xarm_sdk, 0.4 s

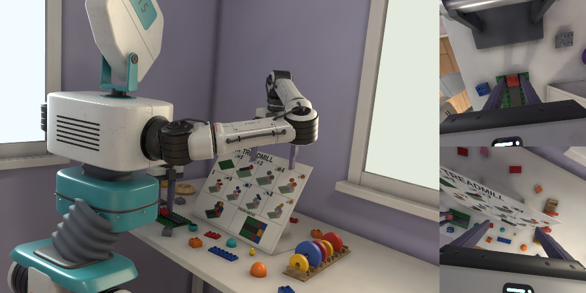R 474 -284 264, 0 0 -100, 0 -100 0, 128. L 392 90 24, 0 0 -100, 97 -24 0, 43. Base. Camera -829 -948 584, 82 54 -19, 57 -82 7
right.set_servo_cartesian([474.0, -284.5, 264.3, -180.0, 0.0, 0.0])
right.set_gripper_position(850)
left.set_servo_cartesian([391.8, 89.9, 24.3, 179.9, -0.1, 76.0])
left.set_gripper_position(284)
base.move(0.0, 0.0, 0.0)

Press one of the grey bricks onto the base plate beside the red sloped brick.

right.set_servo_cartesian([474.1, -284.4, 264.2, -180.0, 0.0, 0.0])
left.set_servo_cartesian([391.9, 89.8, 23.7, 179.9, 0.0, 76.1])
left.set_gripper_position(302)
